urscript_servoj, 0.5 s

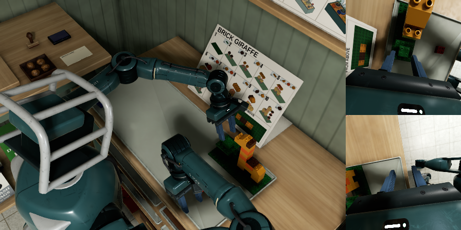R joints 119 33 -102 130 -70 99 -5, 305 -158 171, 4 -34 -94, -99 -12 1, 43. L joints 98 15 -98 64 112 -71 -36, 574 5 130, 4 -34 -94, -99 -12 0, 43. Torso joints 337. Base. Camera -1 -532 1140, 35 54 -77, 83 -55 -1
servoj([2.0786, 0.5812, -1.7810, 2.2646, -1.2177, 1.7192, -0.0919]) # right
rq_move(154) # right
servoj([1.7170, 0.2558, -1.7188, 1.1197, 1.9492, -1.2459, -0.6350]) # left
rq_move(154) # left
set_torso([0.337])
set_base([0.000, 0.000, 0.0000])

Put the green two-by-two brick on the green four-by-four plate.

servoj([2.0796, 0.5814, -1.7800, 2.2641, -1.2161, 1.7202, -0.0927]) # right
servoj([1.8139, 0.3474, -1.6921, 1.1353, 2.0110, -1.3586, -0.6833]) # left
rq_move(138) # left
